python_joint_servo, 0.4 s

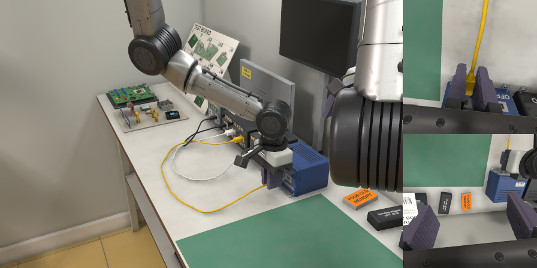R joints -36 12 -6 136 23 -95 26, 170 -190 274, 0 29 -96, 21 94 28, 94. L joints 14 11 -81 76 16 -68 45, 218 0 49, 0 0 -100, 49 87 0, 14. Torso joints 657. Base. Camera -518 -371 604, 70 56 -45, 61 -79 -5
right.servo_j([-0.626, 0.201, -0.097, 2.375, 0.393, -1.656, 0.460])
right.gripper.move(0.094)
left.servo_j([0.236, 0.197, -1.415, 1.323, 0.287, -1.181, 0.793])
left.gripper.move(0.014)
torso.move(0.657)
base.move(0.000, 0.000, 0.000)

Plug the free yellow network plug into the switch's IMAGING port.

right.servo_j([-0.625, 0.201, -0.097, 2.375, 0.394, -1.656, 0.460])
left.servo_j([0.244, 0.185, -1.411, 1.307, 0.294, -1.177, 0.785])
left.gripper.move(0.000)
base.move(0.000, 0.000, -0.001)
